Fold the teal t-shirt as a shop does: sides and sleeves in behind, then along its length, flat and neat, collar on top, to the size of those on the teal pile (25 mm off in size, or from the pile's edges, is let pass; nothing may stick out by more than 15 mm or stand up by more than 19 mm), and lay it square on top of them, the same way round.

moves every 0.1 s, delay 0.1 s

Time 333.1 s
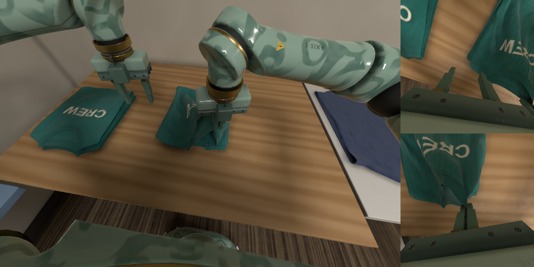C554 R513577313504599510600495507003e581532294 L455570329500600500600500504054e390522298 E509554

R511465514506489498500
R512467515506490497500
R512467516507490497500
R512470515507490497500
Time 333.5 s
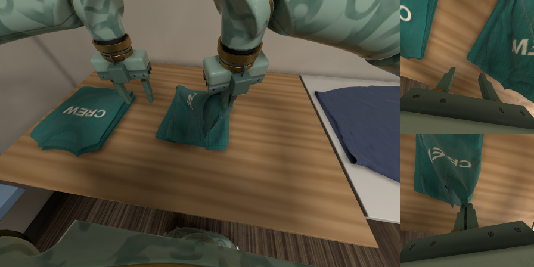C554 R518562320505598519597490522003e584521291 L455570329500600500600500504054e390522297 E509554

R512473515506490497500
R513475515506489496500
R512476514506489494500
R513476514506490492500
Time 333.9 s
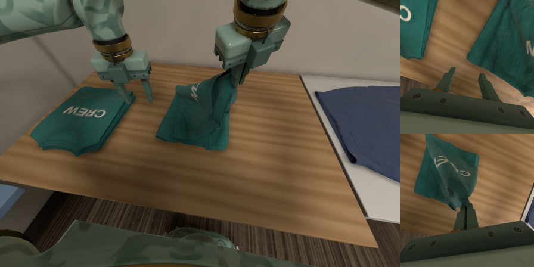C554 R523550326506595529592483536003e587512287 L455570329500600500600500504054e390522297 E509554

R513477514505490492500
R513478515505490492500
R514478516506490492500
R514478515506490492500
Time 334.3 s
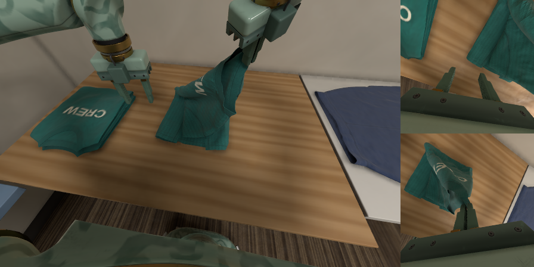C554 R529541333512592537583470547003e587504284 L455570329500600500600500504054e390522297 E509554

R514479515506490492500
R514479515506489492500
R514480515506490492500
R515480516506490492500
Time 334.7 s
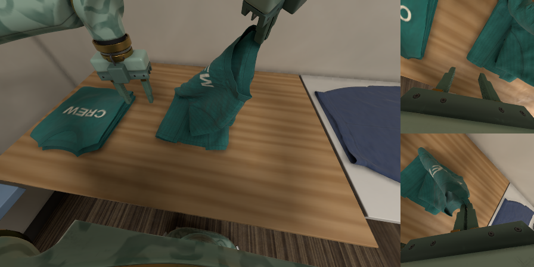C554 R535532340516587547570457556003e588499280 L455570329500600500600500504054e390522297 E509554

R515481516506490492500
R515481516506490492500
R515482516506490492500
R516483516506489492500
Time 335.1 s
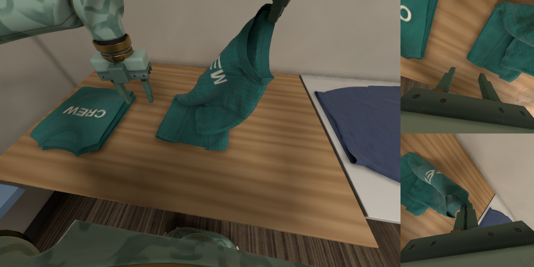C554 R542524347518581556555444562003e590496277 L455570329500600500600500504054e390522297 E509554

R516484516506489492500
R516485516506490492500
R515487516505491493500
R514488516505491493500
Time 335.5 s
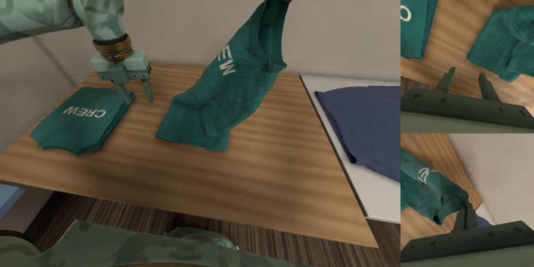C554 R549517354518574565538434564003e593496275 L455570329500600500600500504054e390522297 E509554

R513490514505491493500
R513491512505492494500
R512493511504493495500
R510494510504494496500
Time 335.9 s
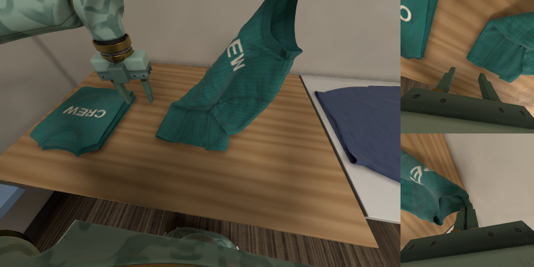C554 R555513360516567572523426564003e596497274 L455570329500600500600500504054e390522297 E509554

R508495508503495496500
R507496506503496496500
R505497505502497497500
R504498504502497498500
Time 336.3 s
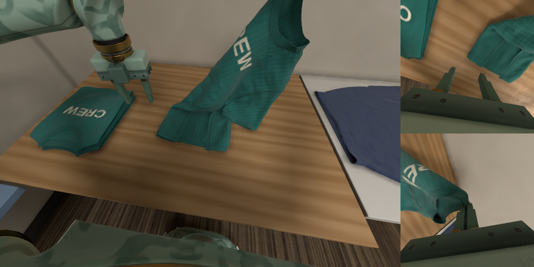C554 R559511364514563576513423562003e599498273 L455570329500600500600500504054e390522297 E509554

hold
R501499500
hold
hold
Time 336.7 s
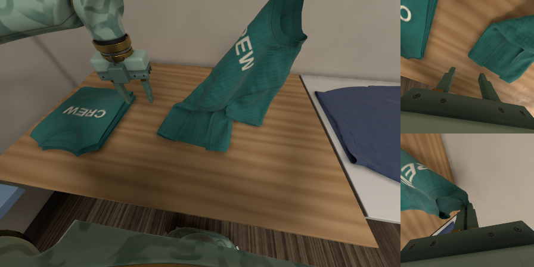C554 R560511366513562578510421561003e599499273 L455570329500600500600500504054e390522297 E509554

hold
hold
hold
hold
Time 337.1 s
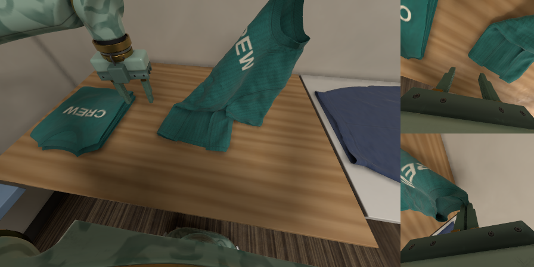C554 R560511366513562577510421561003e599499273 L455570329500600500600500504054e390522297 E509554

hold
hold
hold
hold
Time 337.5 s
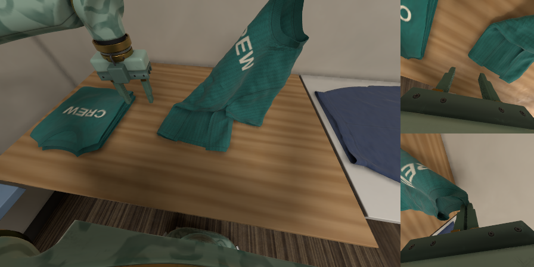C554 R560511366513562577510421561003e599499273 L455570329500600500600500504054e390522297 E509554

hold
hold
R499498500500501502500 L503499499
R497497501501501504500 L505500498
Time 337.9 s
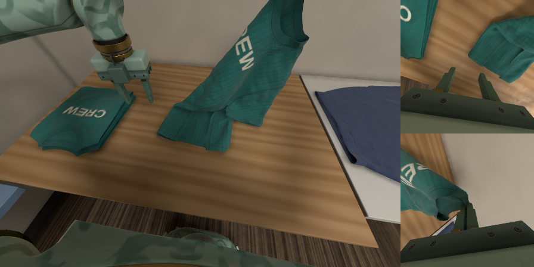C554 R560511366513562577510421561003e599499273 L455570329500600500600500504054e390522297 E509554

R495496503502502505500 L508501497500501500500
R495496504502503507500 L509501497
R493495505502504509500 L512501497501502500500
R492494506503504510500 L514502496
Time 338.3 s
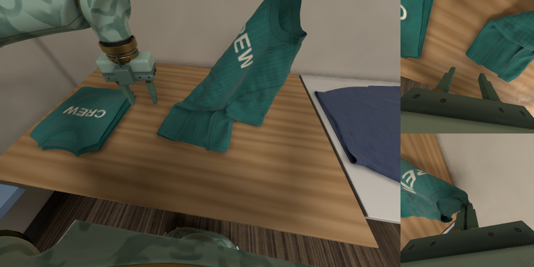C554 R558510367511561578520422559003e598500274 L459571328500600500600500503054e392522299 E509554

R490493507503505511500 L516503495500502500500
R489492507503505513500 L518503494
R488492508504506515500 L519504494500502500500
R488493509504506515500 L520504494500502500500
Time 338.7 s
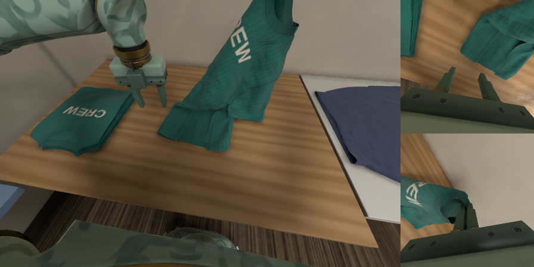C554 R554507371506560580538425554003e596501277 L466572326500600500600500500054e397522302 E509554

R488492509504506515500e492508510 L520504495500502500500
R487492509504506515500 L520505495500502500500
R488493509504507515500 L520506495500502500500
R487493508504507515500 L520506495501502500500
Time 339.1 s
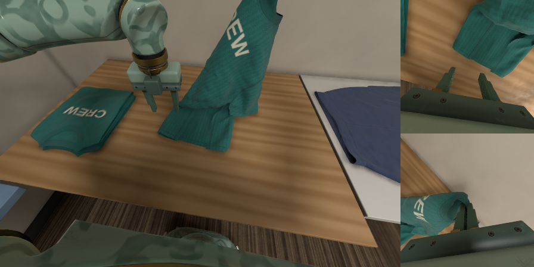C554 R548504375501556583559433545003e592504281 L475575325500600500600500497054e404523307 E509554

R487493508504506515500 L519505495501502500500
R486493508504506515500 L519505494500502500500
R486494508503506515500 L520506495500502500500
R486495508503505516500 L520507495500502499500
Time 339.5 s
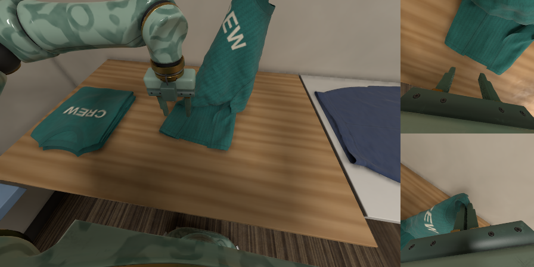C554 R543502379497551586576446535003e588506284 L483577323499600500600501494054e411524310 E509554

R486495508502505516500 L519507495500502499500
R486494507501504516500 L519507496
R485494507501504516500 L519507496500502500500
R485495507501504516500 L519508495
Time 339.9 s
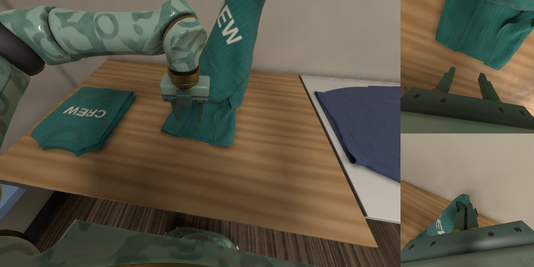C554 R537500383491548587589465529003e583508287 L492581321500600500600500492054e419526313 E509554

R485495508501504516500 L518509495500502500500
R485495508501504516500 L518509496
R485495508501504516500 L519509496500501500500
R486495508502504516500 L519509496500502500500
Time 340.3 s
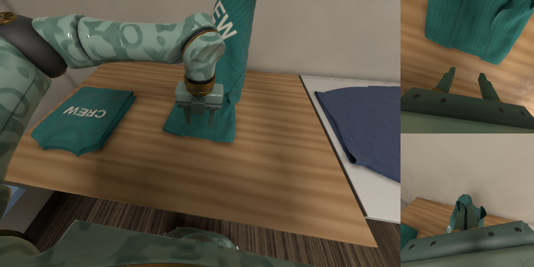C554 R530498387485544588597487523003e578511290 L500585319500600500599500489054e427528315 E509554

R485495507502504516500 L518510496
R485495507501504516500 L518510496501502499500
R485495508501504516500e489501502 L517510496
R486496508501504515500 L517510496500501500500
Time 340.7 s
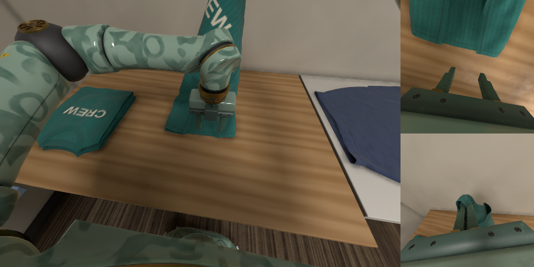C554 R524497391481539590598510517003e572513292 L508589318500600501599500486054e434530316 E509554

R488496507501503513500 L515509497500501500500
R489497505501503512500 L513507498500502500500
R490497504501503510500 L511507498
R492498504501502508500 L509506497
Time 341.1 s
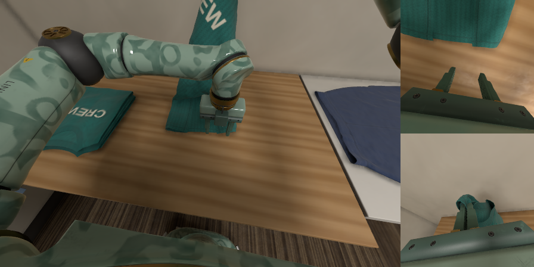C554 R519496394478534592595529512003e568513293 L514593316499600500599501484054e441533316 E509554

R494498503500501507500e495497500 L507505498
R496498501500501505500e497495500 L505503498500501499500
R497497499e499496499
R498499499501500501500 Le501498501
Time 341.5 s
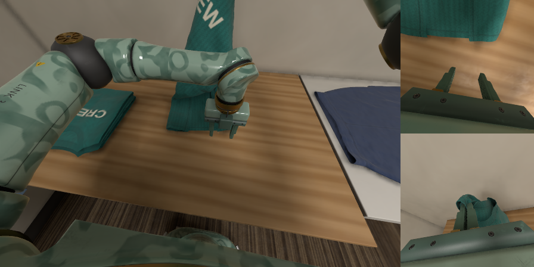C554 R517495395477532592592537510003e565513293 L517595316500600500599500483054e444534316 E509554

R500499500 L500499500
hold
hold
hold
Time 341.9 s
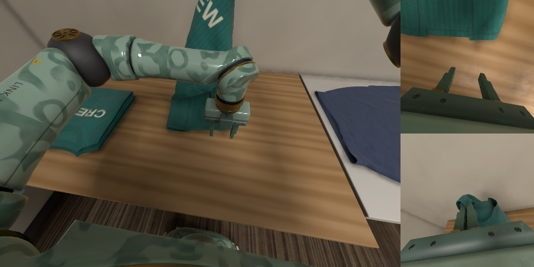C554 R516495395477531592592537510003e565513293 L517595316500600500599500483054e444533316 E509554

L500500500
hold
hold
hold
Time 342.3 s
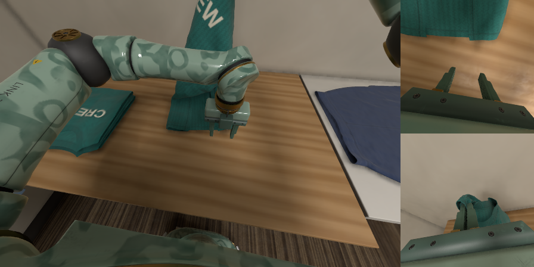C554 R516495395477531592592537510003e565513293 L517595316500600500599500483054e444533316 E509554

hold
hold
hold
hold
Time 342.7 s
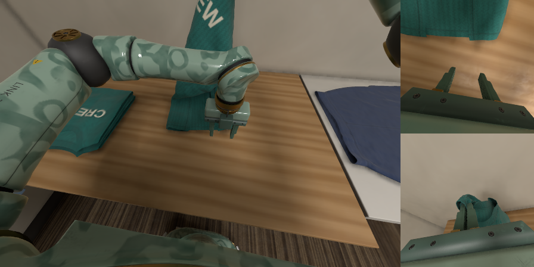C554 R516495395477531592592537510003e565513293 L517595316500600500599500483054e444533316 E509554

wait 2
R502499497500501500500 L497498500
R505500494 L493497500500499500500
R509500492499500499500 L489496500
R511500490499500499500 L488496501501499500500
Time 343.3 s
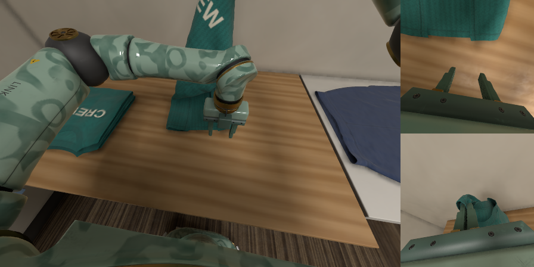C554 R517495394478531592592537510003e567513293 L515594316500600500599500484054e443533316 E509554

R512500488499501499500 L485495502
R512501486499501499500 L482494502500499500500
R514501484499501498500 L479493502500498500500
R516501482498501498500 L477493502500498501500
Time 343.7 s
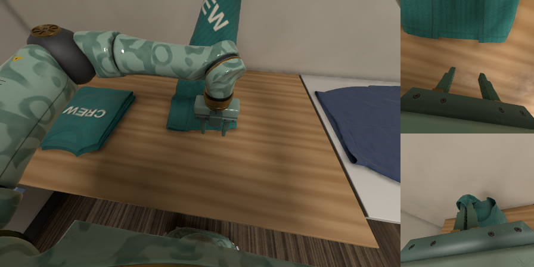C554 R522496389479533592593535508003e575513291 L509593317500600501599500485054e436532316 E509554

R517501480498501498500 L474492502500498501500
R516502478498501498500 L471492502499498500500
R514502476498502497500 L468492503499497500500
R513502475498502497500 L466492504500497501500
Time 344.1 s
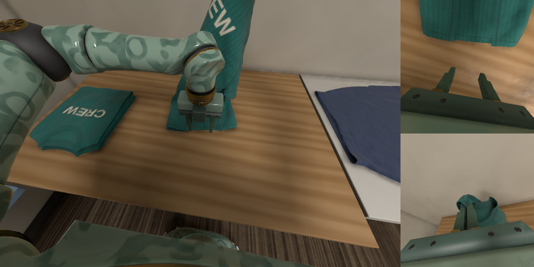C554 R529497381482536592594533506003e585513288 L498589318500600500599500488054e425530315 E509554

R511502475498502497500 L465492503500498501500
R509503476497502497500 L465492503500498500500
R505503477497501498500 L464492503500497500500
R501503478497500499500 L464493503500496501500
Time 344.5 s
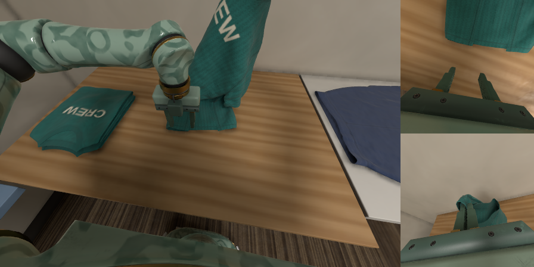C554 R534498371486539591596529502003e593511284 L483586320500600500600500492054e411528311 E509554

R498503477496500500500 L462494503500496501500
R494503474496499502500 L461494503500495500500
R491503472496498502500 L460494503500495500500
R490504471495498502500 L460494503500495501500
